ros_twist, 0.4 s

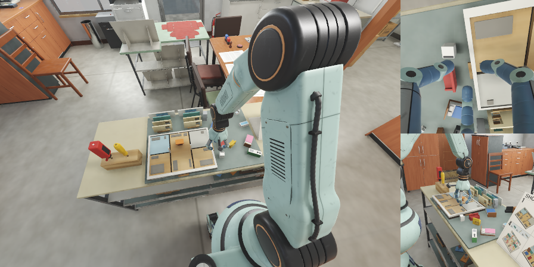R 382 54 120, -6 0 -100, 62 78 -3, 44, tips 0 -30 146, 26 15 146, -26 15 146. Base. Camera 39 198 774, 55 -9 -83, -17 -99 0

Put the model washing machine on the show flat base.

twist: {linear: {x: -0.042, y: -0.093, z: -0.085}, angular: {x: 0.06, y: 0.03, z: 1.14}}
gripper: {position: 0.044}
thumb: {thumb_x: 0.000, thumb_y: 0.000, thumb_z: 0.000}
index: {index_x: 0.000, index_y: 0.000, index_z: 0.000}
middle: {middle_x: 0.000, middle_y: 0.000, middle_z: 0.000}
cmd_vel: {linear: {x: 0.000, y: 0.000}, angular: {z: 0.000}}
